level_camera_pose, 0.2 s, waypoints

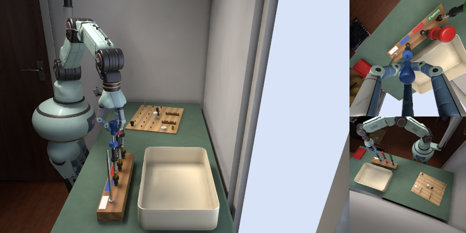R -210 458 902, -1 100 0, 93 1 36, 16, tips 0 -16 146, 13 8 146, -14 8 145. Base. Camera 776, 1 41 91, 100 -3 0
R448614476499600500593501536016t500500500i500500500m500500500 B500500500

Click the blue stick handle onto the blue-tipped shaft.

R447615476497600500593502536018t500527484i471478475m529480477
